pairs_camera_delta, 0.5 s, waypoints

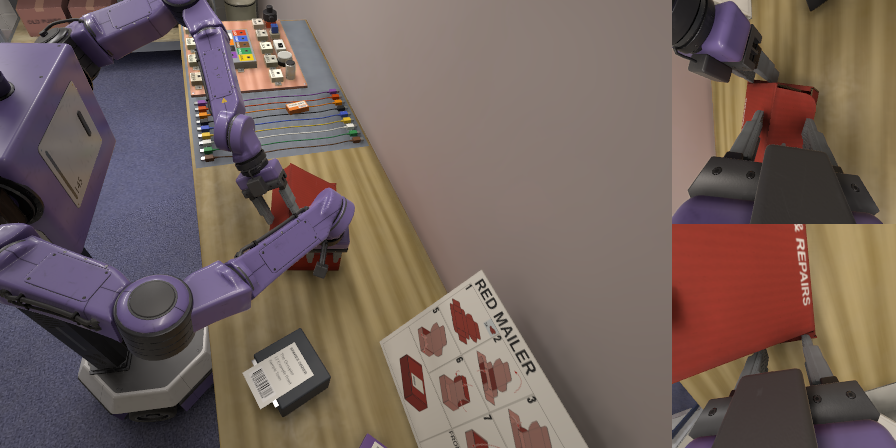R -31 74 886, -10 46 88, 99 0 11, 50. L -126 -25 873, 39 78 49, -92 28 29, 57. Base. Camera 832, 9 -61 -79

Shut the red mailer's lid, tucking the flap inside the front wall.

R: position x=-1 y=+5 z=+6 rotation rx=-0.4 ry=-0.2 rz=+0.2 grip=+1 | L: position x=+22 y=+12 z=+18 rotation rx=-0.2 ry=-1.8 rz=+1.4 grip=-1 | base forward=+0 left=+0 turn_left=+0.0
